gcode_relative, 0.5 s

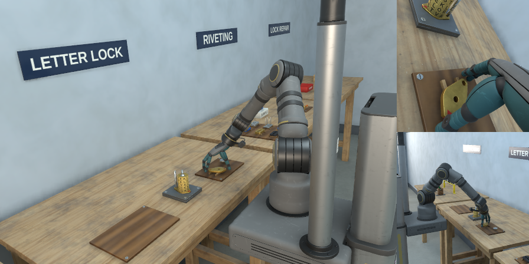R 433 -188 27, 0 1 -100, 83 56 0, 81, tips 13 -10 103, 20 88 105, 5 89 106. Base. Camera -214 835 595, 55 -77 -32, -83 -56 -7

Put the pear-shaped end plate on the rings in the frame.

G91 G1 X0.0 Y0.0 Z0.0 A0.0 B0.0 C0.0 S69.5
M100 (thumb) 0.0 9.4 0.6
M100 (index) -0.1 -5.9 1.0
M100 (middle) 0.0 -6.4 -0.2
